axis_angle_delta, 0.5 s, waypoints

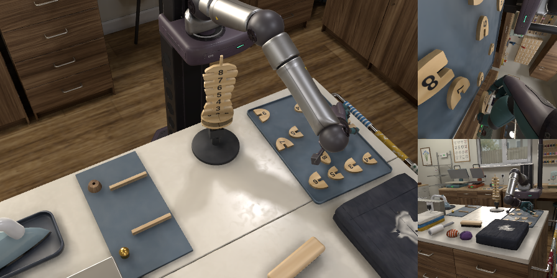R 603 213 934, 8 86 -50, -100 6 -5, 31, tips 15 16 124, 15 79 125, 7 45 63, -10 42 56, -22 42 51. Base. Camera 1210 -653 1950, -57 33 -75, 49 87 1

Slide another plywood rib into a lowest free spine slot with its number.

position: -17.6 -2.5 9.6; rotation: 0.06 -0.51 -0.86 15.4; gripper: 1.5; thumb: 0.1 1.2 -0.2; index: 0.2 -1.2 -0.1; middle: 0.0 0.0 0.0; ring: 0.0 0.0 0.0; little: 0.1 -0.1 0.0
base: 0.0 0.0 0.0
